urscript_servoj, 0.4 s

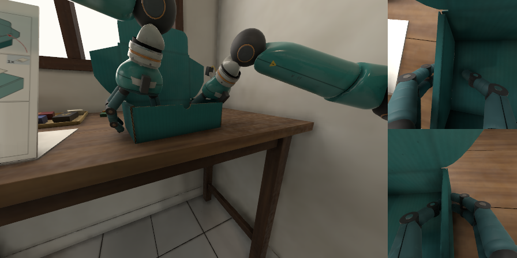R joints 65 61 -24 121 -138 76 -47, 612 -196 34, 71 20 -68, 25 -97 -2, 7, tips 0 -21 144, 12 3 145, -12 3 145. L joints 131 35 -91 99 -99 93 16, 522 17 25, 34 28 -90, 27 -94 -19, 38, tips 0 27 144, 12 -28 147, -12 -28 147. Torso joints 333. Base. Head -18 16. Camera 176 -29 101, 91 -30 -27, -31 -95 0
servoj([1.1344, 1.0732, -0.4180, 2.1037, -2.4005, 1.3208, -0.8144]) # right
rq_move(240) # right
set_thumb([0.000, -0.021, 0.144]) # right
set_index([0.012, 0.003, 0.145]) # right
set_middle([-0.012, 0.003, 0.145]) # right
servoj([2.2778, 0.6181, -1.5862, 1.7332, -1.7286, 1.6212, 0.2723]) # left
rq_move(178) # left
set_thumb([0.000, 0.027, 0.144]) # left
set_index([0.012, -0.028, 0.147]) # left
set_middle([-0.012, -0.028, 0.147]) # left
set_torso([0.333])
set_base([0.000, 0.000, 0.0000])
set_head([-0.3162, 0.2791])

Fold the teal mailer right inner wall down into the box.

servoj([1.1380, 1.0685, -0.4206, 2.0973, -2.3972, 1.3169, -0.8170]) # right
rq_move(232) # right
set_thumb([0.000, -0.023, 0.144]) # right
set_index([0.012, 0.005, 0.145]) # right
set_middle([-0.012, 0.005, 0.145]) # right
servoj([2.2625, 0.5999, -1.6044, 1.7111, -1.7325, 1.6165, 0.2614]) # left
rq_move(139) # left
set_thumb([0.000, 0.046, 0.148]) # left
set_middle([-0.012, -0.029, 0.147]) # left
set_base([0.000, 0.000, 0.0003])
